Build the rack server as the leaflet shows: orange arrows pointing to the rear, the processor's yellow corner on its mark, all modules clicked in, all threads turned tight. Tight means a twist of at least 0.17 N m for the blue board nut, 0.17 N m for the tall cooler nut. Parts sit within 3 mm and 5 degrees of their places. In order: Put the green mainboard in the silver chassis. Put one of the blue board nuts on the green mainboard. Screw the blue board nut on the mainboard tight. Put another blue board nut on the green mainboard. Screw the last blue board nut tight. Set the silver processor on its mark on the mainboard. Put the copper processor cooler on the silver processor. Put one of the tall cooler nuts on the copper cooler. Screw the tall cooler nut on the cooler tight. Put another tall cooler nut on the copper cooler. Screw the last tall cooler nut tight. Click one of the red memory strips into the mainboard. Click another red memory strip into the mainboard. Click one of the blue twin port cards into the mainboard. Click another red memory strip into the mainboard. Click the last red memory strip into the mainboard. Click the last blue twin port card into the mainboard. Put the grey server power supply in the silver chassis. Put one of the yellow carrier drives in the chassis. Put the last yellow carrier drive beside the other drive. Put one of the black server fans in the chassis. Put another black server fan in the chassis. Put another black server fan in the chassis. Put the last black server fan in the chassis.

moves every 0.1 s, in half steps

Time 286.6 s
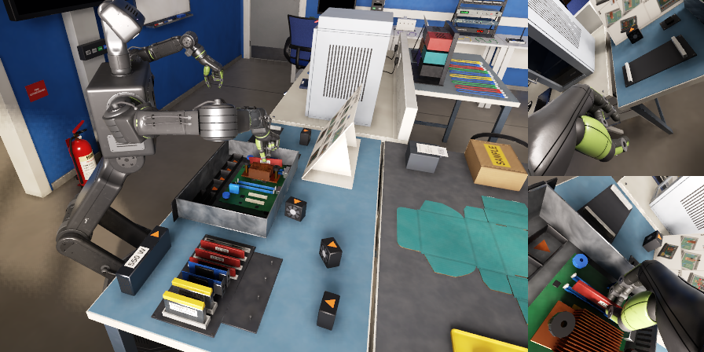C534 R506671532510599491529506595001t515538624i523554625m507554625r490543556l478541551e476595445 L447640645501600501400501504015t515474624i515432625m506457574r490460566l479461559e352618657

R500506500
R498508500
R498508498
R498508498500498500500
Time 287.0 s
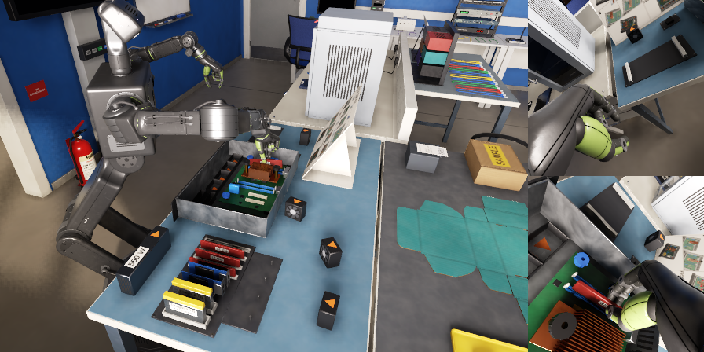C534 R506673533511599490528506596001t515538624i523554625m507554625r490543556l478541551e476595446 L447641645501600501400501505015t515474624i515432625m506457574r490460566l479461559e352618657

R500504498
R502502500
hold
R501498496
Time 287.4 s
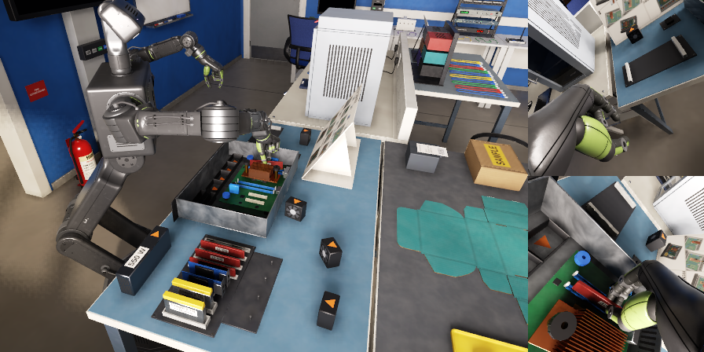C534 R507674533511599490528507596001t515538624i523554625m507554625r490543556l478541551e476596447 L447640645501600501400501505015t515474624i515432625m506457574r490460566l479461559e352618657

R501498494
R501500494
R501500494
R501500496
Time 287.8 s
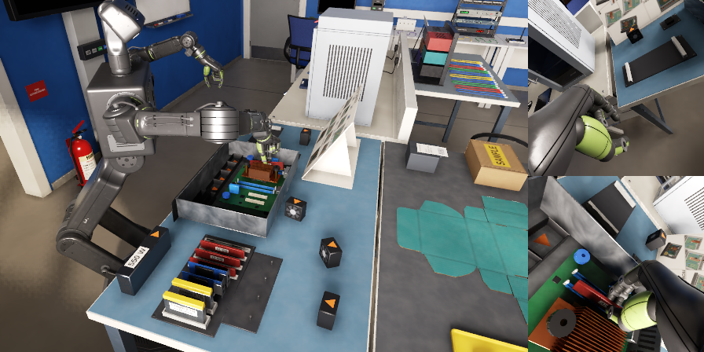C534 R507674532511599490528506596001t515538624i523554625m507554625r490543556l478541551e476596446 L447640645501600501400501504015t515474624i515432625m506457574r490460566l479461559e352618657

R500500500
R496500501
R492500500
R490500500502500502500
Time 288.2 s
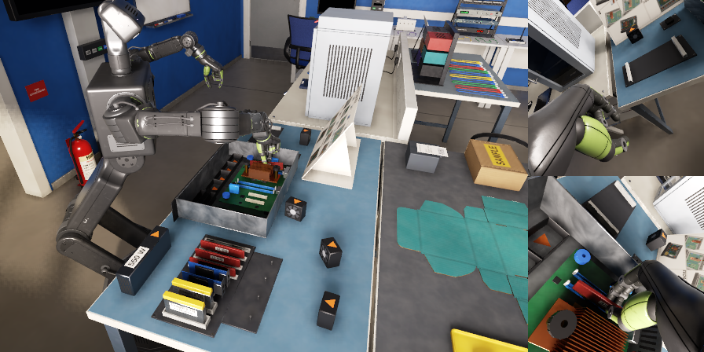C534 R507675533511599490528506596001t515538624i523554625m507554625r490543556l478541551e476597446 L447640645501600501400501504015t515474624i515432625m506457574r490460566l479461559e352618657

R490500500
R494502499503500505500
R497502497505500507500
R501504496506500510500t502515495i499491496m499493497
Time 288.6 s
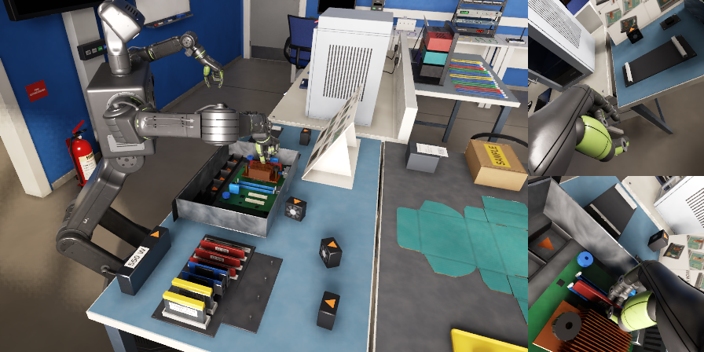C534 R506675533507599492528505596001t515538624i523554625m507554625r490543556l478541551e476598446 L447640645501600501400501504015t515474624i515432625m506457574r490460566l479461559e352618657

R501504496506500510500
R501504494507500508500
R501502494507500506500
R499502496505500503500
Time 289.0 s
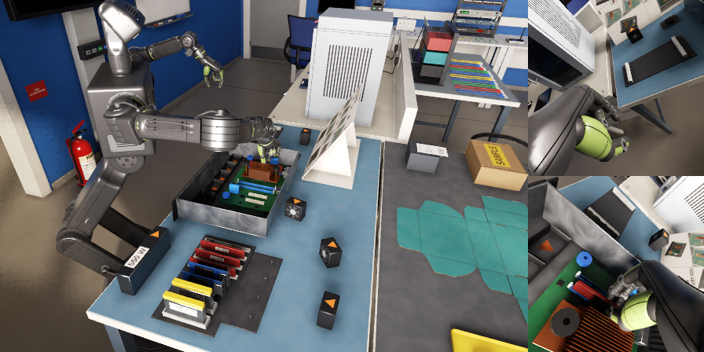C534 R506676532501600497527502596001t515537624i524553625m506553625r490543556l478541551e476601444 L447640645501600501400501504015t515474624i515432625m506457574r490460566l479461559e352618657

R499500496
R499500496502500500500
hold
hold
